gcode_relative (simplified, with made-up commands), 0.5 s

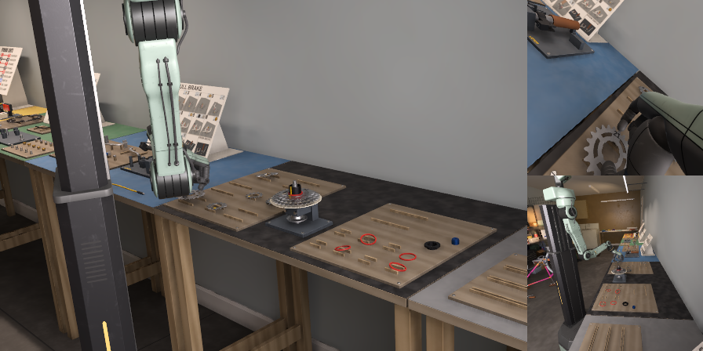R 190 536 24, -1 0 -100, 79 62 0, 36, tips 21 19 135, 20 94 136, 8 53 77, -13 50 69. Base. Camera -66 -1510 691, 22 93 -29, 96 -26 -8

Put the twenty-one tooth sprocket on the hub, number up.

G91 G1 X-0.3 Y0.0 Z9.4 A0.0 B0.0 C0.0 S20.5
M100 (ring) -1.0 1.9 -0.7
